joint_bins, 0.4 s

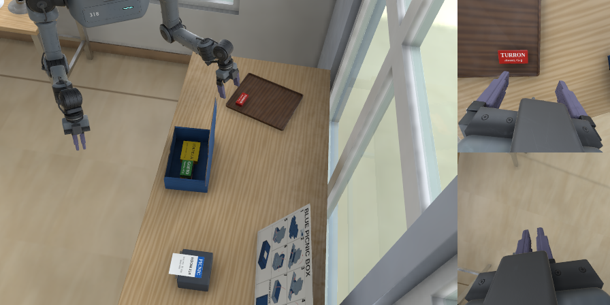R joints -4 6 -1 120 -13 -95 16, 456 -262 912, 36 -10 -93, -4 -99 10, 15. L joints -15 0 21 126 25 -99 -13, 334 421 885, 21 11 -97, 51 -86 2, 92. Torso joints 475. Base. Camera 1577 -118 2324, -52 23 -82, 35 94 4

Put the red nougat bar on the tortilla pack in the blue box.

128 128 129 128 128 128 127 39 138 136 147 110 136 125 138 248 128 128 128 128
